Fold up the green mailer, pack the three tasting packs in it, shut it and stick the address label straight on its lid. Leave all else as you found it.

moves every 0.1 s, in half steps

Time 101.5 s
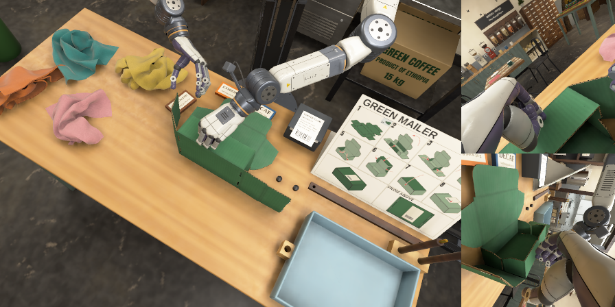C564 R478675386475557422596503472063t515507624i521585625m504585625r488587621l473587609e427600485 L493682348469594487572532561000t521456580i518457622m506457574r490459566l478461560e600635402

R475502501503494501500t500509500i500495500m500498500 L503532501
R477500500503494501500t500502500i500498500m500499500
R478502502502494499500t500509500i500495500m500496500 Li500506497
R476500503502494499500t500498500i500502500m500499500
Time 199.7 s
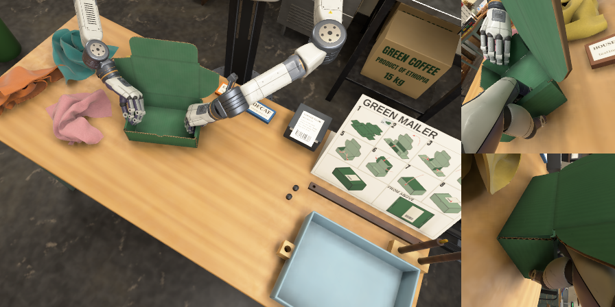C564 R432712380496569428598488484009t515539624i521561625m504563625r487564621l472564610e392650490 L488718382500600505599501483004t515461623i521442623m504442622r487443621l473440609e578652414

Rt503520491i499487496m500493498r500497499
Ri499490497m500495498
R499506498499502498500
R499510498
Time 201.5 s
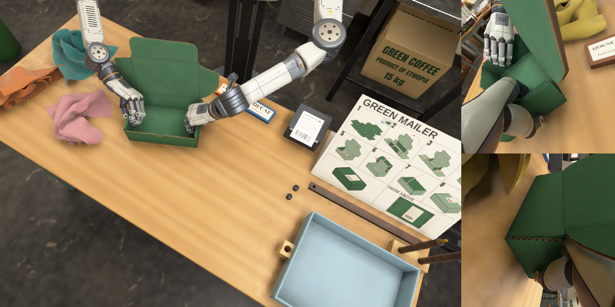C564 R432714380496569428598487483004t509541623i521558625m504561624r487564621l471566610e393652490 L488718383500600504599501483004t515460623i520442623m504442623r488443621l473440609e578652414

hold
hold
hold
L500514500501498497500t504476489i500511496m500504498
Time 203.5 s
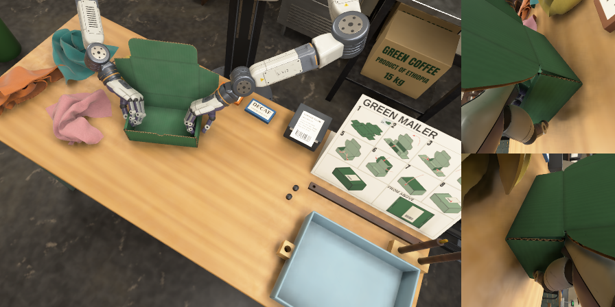C564 R432715380496569428598487483004t508541623i521558625m504561624r487564621l471566610e393652489 L488713374486585450599511490017t514470623i521439624m504438623r488435621l473433609e591644413

L495504484464496506500i500502500
L494502483463494504500i500501500
L494500483465496505500
L497504488478498502500
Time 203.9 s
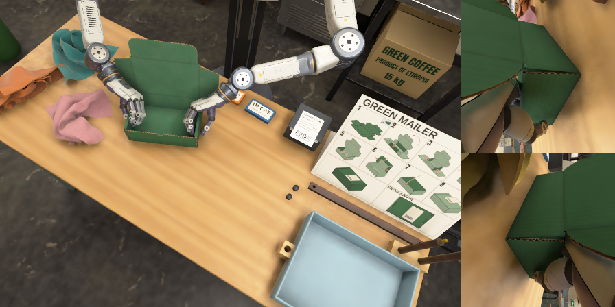C564 R432715380496569428598487483004t508541623i521558625m504561624r487564621l471566610e393652489 L487712372484570430599512491016t514470623i521440624m504438623r488436621l473433609e596660417

Lt500501500i500499500m500499500r499499500
Li500499500
L496506493500500500500i500499500
hold
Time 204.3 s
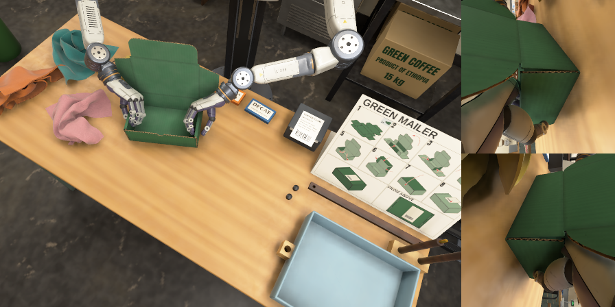C564 R432715380496569428598487483004t508541623i521558625m504561624r487564621l471566610e393652489 L487712372485568428599512490018t514471624i521439624m504437623r487435621l473433609e596663418

Li500498501m500499501
Lt501501501i500497501l500499501
Lm500498501
L496506493
L494508490i500499500m500499501
L493510488
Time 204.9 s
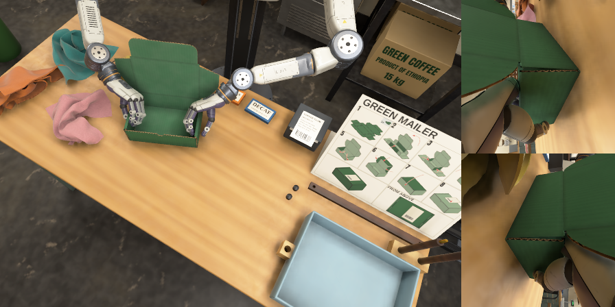C564 R432715380496569428598487483004t508541623i521558625m504561624r487564621l471566610e393652489 L487712371485568428599512490022t515472624i521436625m504435625r487435621l473432610e596663418

hold
hold
L495508496t500497500i500501500m500503500r500501501l499503500
L492508495t500494500i500504500m500505500r500504501l499505500
Lm500505500l500506500
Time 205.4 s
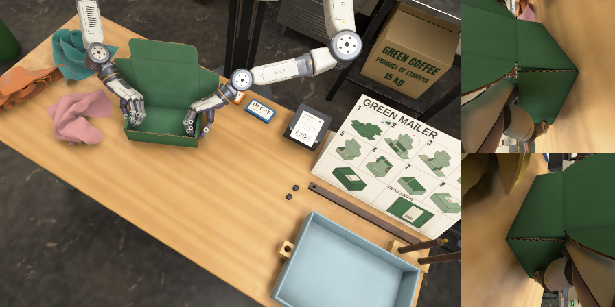C564 R432715380496569428598487483004t508541623i521558625m504561624r487564621l471566610e393652489 L487713371485568428599512490017t515469625i521437625m504438625r487436622l472435610e595663418

L494506494t500495500i500504500m500505500r500506500l500506500
L497512495t500495500i500504500m500505500r500506500l500506500
L497518495t500500499i500504501m500505500r500506500l500506500
L496522493t500501499i500504500r500501499l501501499
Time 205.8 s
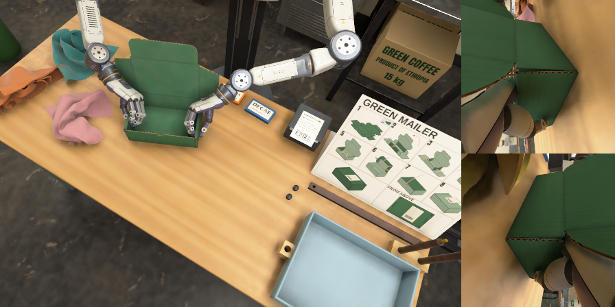C564 R432715380496569428598488483004t508541623i521558625m504561624r487564621l471566610e393652489 L486713371484568428599512490009t514466625i521442625m504443626r487442623l471441610e595664419

L498526492i500505500m500500499l501500499
L499526494t501499500i500506500
L499530494t501500500i500505500
L500536493t502492498i500503498m501503499
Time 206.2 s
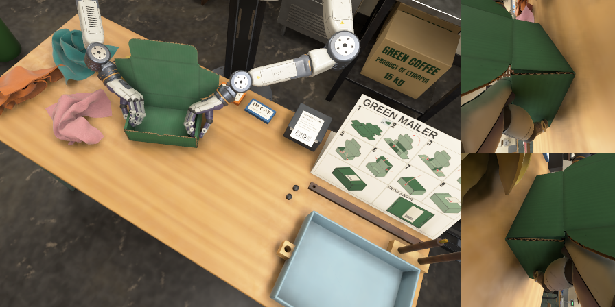C564 R432715380496569428598488483004t508541623i521558625m504561624r487564621l471566610e393652489 L486715371484569429599513490009t514468624i521447626m504443625r487442621l472441609e594664419

L500538493t502484495i500506496m501505498r501501500
Lt503478492i499509495m501507498r501502499l500501500
Lm500505498
hold
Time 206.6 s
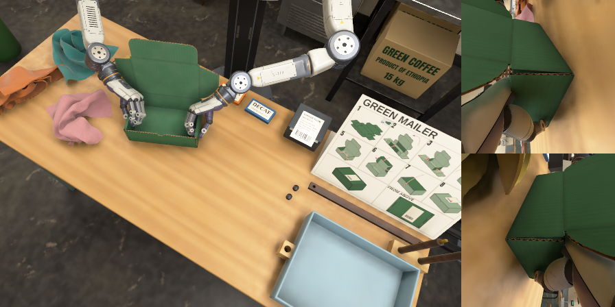C564 R432715380496569428598488483004t508541623i521558625m504561624r487564621l471566610e393652489 L486715371484570430599513491005t513466624i521448624m505446624r488443621l472441609e594664419

L500534493m500505498
Ll501501500
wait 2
R498532497500498500500t508515495i500492497r500498500
R498526497500494500500t506511497i500494498m500497500r500499500l501498500
R497522495500494500500t502504499i500498499m500499500l500499500
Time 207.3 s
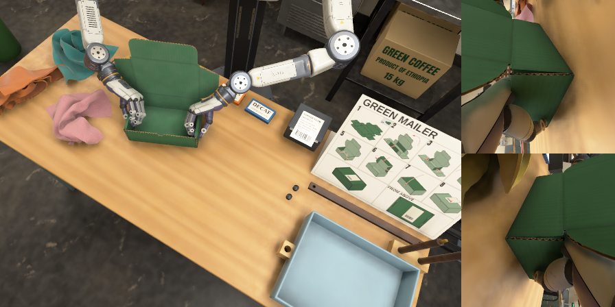C564 R432715380498569428598488485005t508540623i521558625m504561625r487564621l471565610e393652489 L486715371485570431599513491005t512466624i520448624m504446625r488443621l473441609e594664418

R497516495500494500500t500499500i500501500m500501500r500501500l500501500
R495510496500492500500t500498500i500503500m500504500r500504500l500503500
R494504494500492500500t501501500i500501500m500501500r500501500l500501500
R493498492503492498500t501500500i500502500m500502500r500502500l500503500
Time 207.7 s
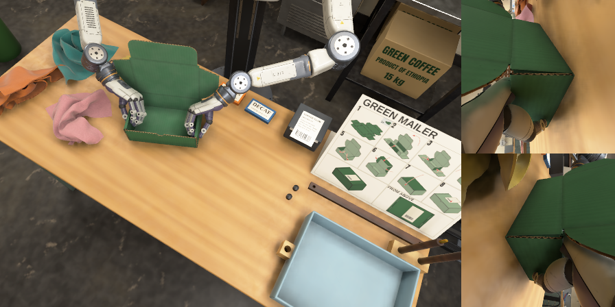C564 R432714380500571429599489488009t508538623i521561625m503564625r487566621l471567610e393652489 L486715371485570431599513491005t512466624i520448624m504446625r488443621l473441609e594664418

R496496493510492497500t501493500i500505500m500505500r500505500l500506500
R498494492521494496500t504489500i500506500m500504500r500503500l501503500
R500496496531496497500t505491500i500505500m500501500r500501500 L502534492
R498500497534496498500t504495501m500500501r500498500
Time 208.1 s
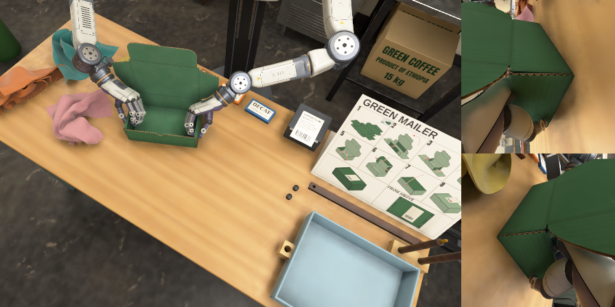C564 R432713381504581442599488490024t512528623i521567625m503567625r487569621l472571610e394650484 L486715371484570431599513491005t512466624i520448624m504446625r488443621l473441609e594664418

R498504501536496497500t503497501
R498506501537496499500
R498506501537496499500
R498508501538496501500
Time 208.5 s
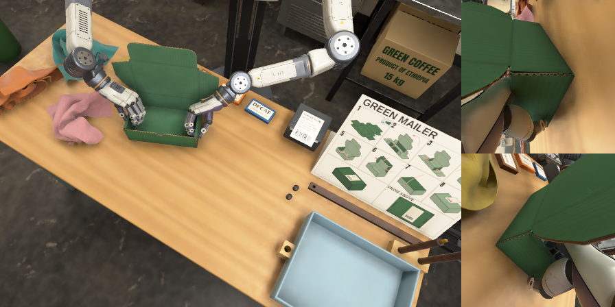C564 R432713383507593465599489490026t514526624i521567625m503567626r487568621l472571610e396649477 L486715371484570431599513491004t512466624i520448624m504446625r488443621l473441609e594664418

R499510503538496501500
R500510504536496502500
R500512504536498502500t501501500i500501500m501499500r500499500l501498499
R502514503537498503500t501505499i500499500m501498499
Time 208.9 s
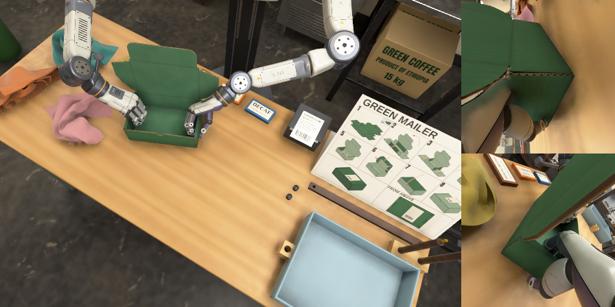C564 R432715386506599491599493490026t515527624i521568625m504567626r487567621l472569609e400649468 L486715371484570431599513491004t512466624i520448624m504446625r488443621l473441609e594664418

R501516502534498503500t501500500i500501500m500499500
R499512498522498501500t500504500i500498500m500499500
R498508497509500499500t500507498i500496499m500498499
Rt500508498
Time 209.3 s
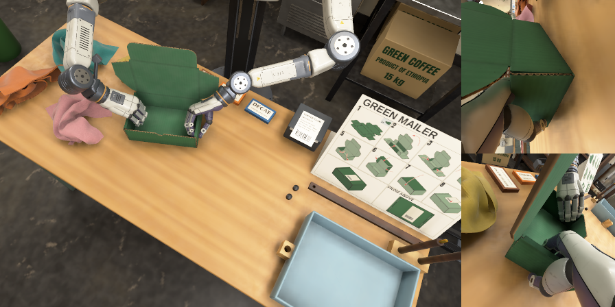C564 R432716387506600504599495490017t515533623i521565625m504565625r487567621l473569609e404649461 L486715371484570431599513491004t512466624i520448624m504446625r488443621l473441609e594664418

Rt500496500i500500501m500501500
Rt500493502i500502501
hold
hold
R500506496
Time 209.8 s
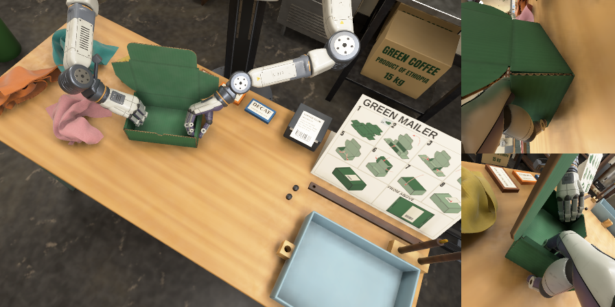C564 R432716387506600504599495490024t515527624i521566625m504566625r487567621l473569609e404649461 L486715371484570431599513491004t512466624i520448624m504446625r488443621l473441609e594664418

hold
hold
hold
R499504498501500502500t500506500i500495500m500496500r500495500l500495500 L502528492t502489497i500504498m500502499
R500504500502502503500 L503524493495500499500t500499500i500501500m500501500r500501500
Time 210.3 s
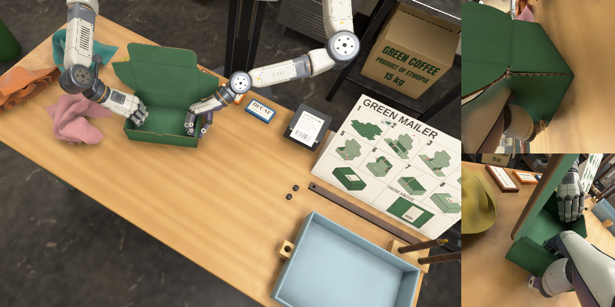C564 R433716388505600504599495490022t515528625i521565625m504565625r487566621l473568609e404649462 L486715371484570431599513491005t512466624i520448624m504446625r488443621l473441609e594664418

R500504500t500506500i500495500m500495500r500495500 L503520493t500502500i500498500m500498500r500498500l500498500
Rt500505500i500495500m500495500r500495500l500496500 L505514492495500499500t500501500i500499500m500499500r500499500l500499500
Rt500505500i500495500m500495500r500495500l500496500 L505510492496500498500t500502500i500497500m500497500r500497500l500497500
Rt500505500i500495500m500495500r500495500l500496500 L505504492497502499500t501500500i500499500m500499500r500499500l500499500
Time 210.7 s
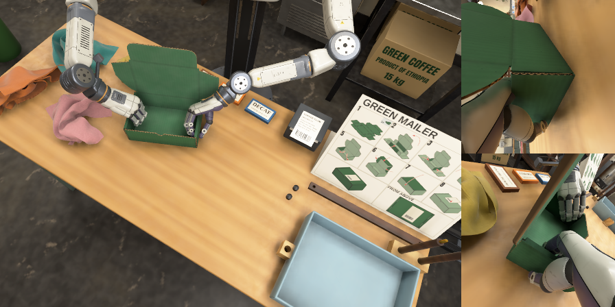C564 R433716388504600504599496489010t515535625i521559626m504560625r487560622l473562609e404649462 L486715371484571431599513490009t512469624i520446625m504444625r488442621l473440609e595663418

Rt500501500i500500499m500495500r501500500l500496500 L504500495502502499500t501505500i500491500m500492500r500494500l500492500
Rt500505498i500497499m500499499r501499500l500494500 L503496498511502498500t502504500i500491500m500492500r500494501e499462487
Rt501512495i499493497m500498498r501498499 L502490499521504496500t502504500i501490500m500491500r500492501l500492500
Rt502520493i499489497m500497498l501500500 L500486500528504497500i501494501
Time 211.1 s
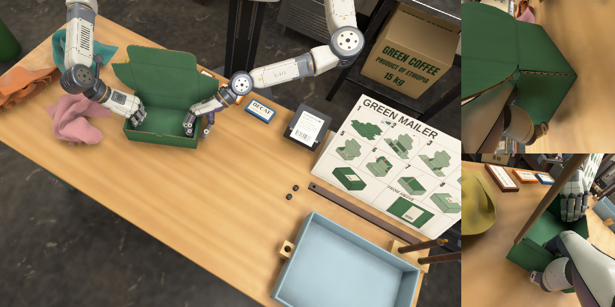C564 R433716388504600504599496489006t516536624i521557625m504558625r488558622l472556609e404649462 L486714371484576438599512489022t514473624i520436625m504435625r488435621l473432609e594654415

Rt502521492i499489496m500496498r500497499l501499500 L499486503530504496500
Rr500498499 L499486505530504496500
Rt501519493l500499500 L501486502527502495500e456402489
Rl500499500e499494498 L502488499523500495500e465430496
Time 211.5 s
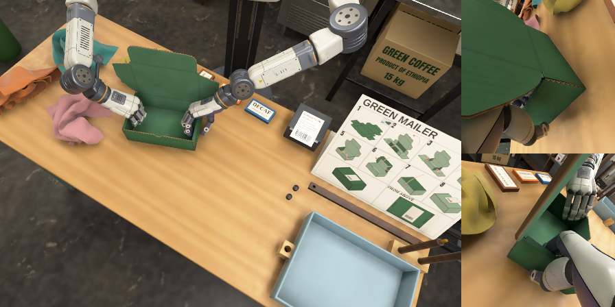C564 R433716388504600504599496489004t516538624i520557625m504557625r488557621l473556609e404649462 L486712372485588455599511489026t515474624i521433626m504433625r488432622l473430609e587634412

L500492500520500498500e487480498
L499492503518502499500e507518500
L500496504513502499500
hold
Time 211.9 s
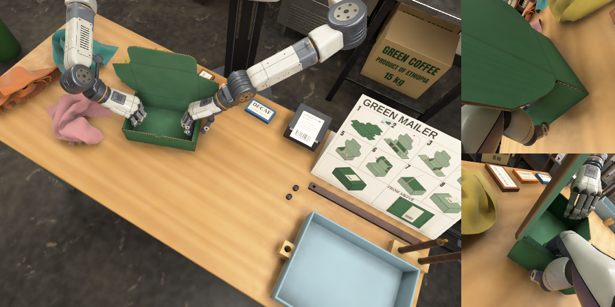C564 R433716388504600504599496489004t516538624i520557625m504557625r488557621l472556610e404648462 L487710373487593466599510489026t515474624i521433626m504433625r488432622l473430609e586633412

hold
hold
Rl500498499
hold
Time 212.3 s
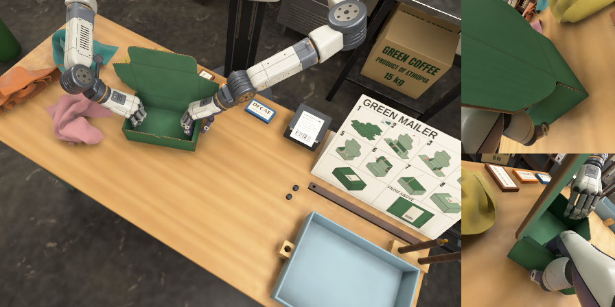C564 R433716388504600504599496489004t516538624i520557625m504557625r488557621l472556609e404648462 L486710373487593466599510489026t515474624i521433626m504433625r488432622l473430609e586634412

R499500503 L502500503
R500498504 L503498505
L503498505
hold
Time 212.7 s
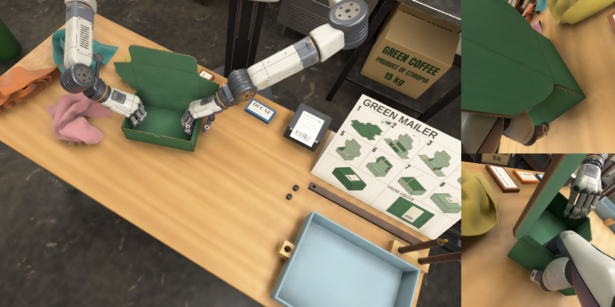C564 R433716388504600504599496489004t516538624i520557625m504557625r488557621l472555609e403648463 L487710374487593466599510489026t515474624i521433626m504433625r488432622l473430609e586633412

hold
hold
R500504500t501520492i500488495r500499500l501499500 L499474494t500507501i500493500m500493501r500493500l500493500
R500508500t501521491i500487495m501495498 L500446488
R500512500 L501432486m500494500
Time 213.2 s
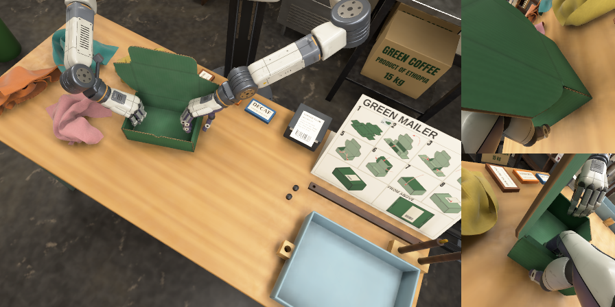C564 R433716388504600504599496489004t516538624i521557625m504557625r488557621l472555609e403648463 L487704372487593466599510489036t515478625i521427626m504427626r488427622l472424609e587630412

R501516502 L503440486503498501500t500504500i500497500m500497500r500497500l500497500e510476501
R501520502 L505464490509492511500t501509500i500492500m500492500r500492500l500493500e523490503
R501524502 L511488496515486521500
R501530502 L516502500520482525500l500495500
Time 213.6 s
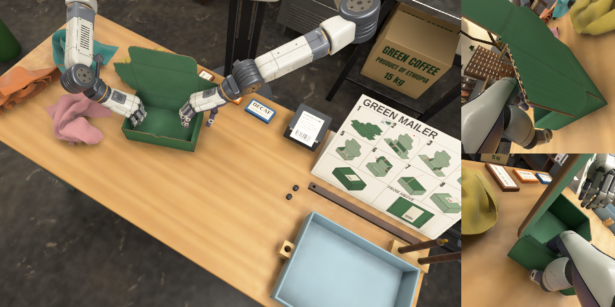C564 R433717388505600503599496489004t516538624i521557625m505557624r488556621l473555609e403649462 L488696371481594471598518495052t515487625i521420626m504420626r488419622l472417610e592629412

R499532503 L517502501521480527500
R498532501 L516504504519480528500
L519504505519482528500
L520504506520482525500
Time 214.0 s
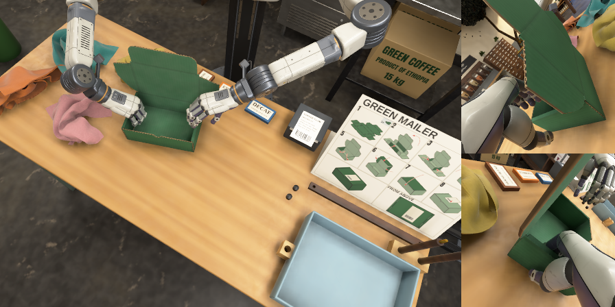C564 R433717388505600503599496489004t516538624i522557625m505556624r488556621l473555609e404649462 L492695373466592480592537513055t515489625i521418626m504418626r488418622l472416610e602634413

L521502508520480525500
L522502510520480525500
L523502512519482528500
L523502514519482528500
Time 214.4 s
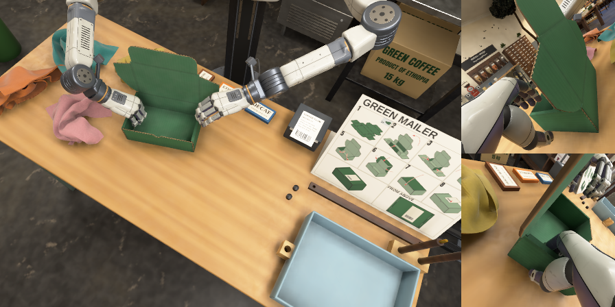C564 R433717388505600503599496489004t516538624i522557625m505556624r488556621l473555609e404649462 L496695376453587486582549529055t515489625i521418626m504418626r488418622l472416610e611637416

L523500514520480525500
L523498514520480525500e534510514
L524500516520482525500e543530521
L525500518519482528500
